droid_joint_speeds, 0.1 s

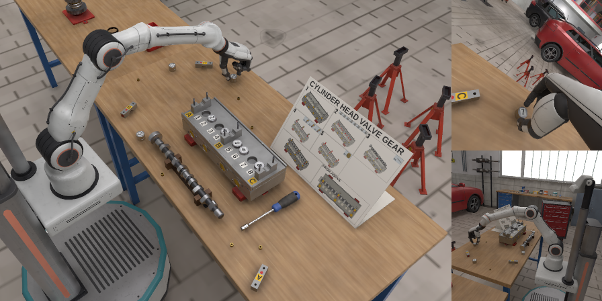R joints 1 34 78 -15 36 -2, 822 -1 38, 0 0 -100, 100 -9 0, 18, tips 21 39 176, 22 95 178, 9 62 105, -14 57 94, -31 55 85. Torso joints 377. Base. Camera -123 -1041 1178, 43 49 -76, 75 -66 0

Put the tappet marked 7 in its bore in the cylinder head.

[0.00, 0.01, 0.01, 0.00, -0.02, 0.02, 0.90, 0.010, 0.131, -0.020, 0.014, -0.115, -0.019, 0.004, -0.002, -0.010, 0.000, -0.004, -0.017, 0.005, -0.004, -0.020, 0.000, 0.000, 0.000, 0.00]
